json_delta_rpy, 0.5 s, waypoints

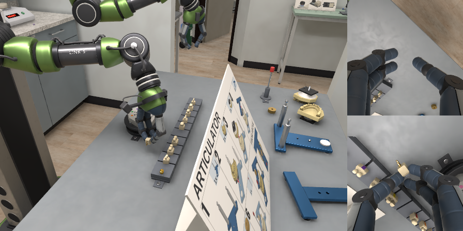R 559 -93 57, -2 -4 -100, -84 55 0, 2, tips 0 -10 145, 12 13 147, -12 5 145. L 549 425 164, 0 0 -100, 82 57 0, 22, tips 0 20 145, 12 -19 147, -12 -19 147. Base. Camera 773 -628 500, -23 81 -54, 96 28 2

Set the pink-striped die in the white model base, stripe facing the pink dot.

{"right": {"position": {"x": -0.2, "y": 4.4, "z": 26.1}, "rotation": {"roll": 1.9, "pitch": -3.2, "yaw": -0.3}, "grip": 0.00, "thumb": {"thumb_x": 0.0, "thumb_y": 4.5, "thumb_z": -1.5}, "index": {"index_x": 0.0, "index_y": -8.0, "index_z": -3.0}, "middle": {"middle_x": 0.0, "middle_y": 0.0, "middle_z": -0.1}}, "left": {"position": {"x": 0.1, "y": -0.1, "z": -0.1}, "thumb": {"thumb_x": 0.0, "thumb_y": 0.1, "thumb_z": 0.0}, "index": {"index_x": 0.0, "index_y": -0.2, "index_z": 0.5}, "middle": {"middle_x": 0.0, "middle_y": -0.3, "middle_z": 0.1}}}
